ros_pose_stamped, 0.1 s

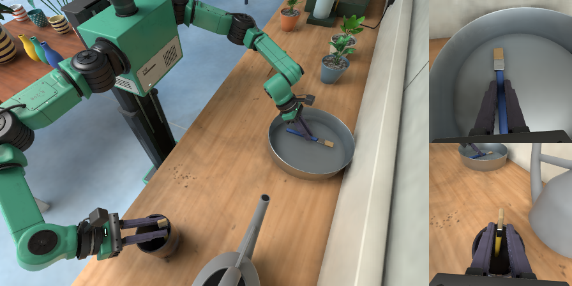R 411 -436 1039, 50 60 -62, 76 -65 -1, 21. L 659 90 921, 65 0 -76, 0 -100 0, 13. Camera 629 -470 1584, -33 47 -82, 88 48 -8
right_pose: {position: {x: 0.4112, y: -0.4364, z: 1.0394}, orientation: {x: -0.819, y: -0.376, z: -0.393, w: 0.185}}
right_gripper: {position: 0.0210}
left_pose: {position: {x: 0.6591, y: 0.0897, z: 0.9208}, orientation: {x: 0.937, y: 0.001, z: 0.349, w: 0.002}}
left_gripper: {position: 0.0128}

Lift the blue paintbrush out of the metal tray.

right_pose: {position: {x: 0.4076, y: -0.4408, z: 1.0442}, orientation: {x: -0.819, y: -0.376, z: -0.393, w: 0.184}}
left_pose: {position: {x: 0.6581, y: 0.0888, z: 0.9287}, orientation: {x: 0.936, y: -0.002, z: 0.353, w: 0.005}}
left_gripper: {position: 0.0000}
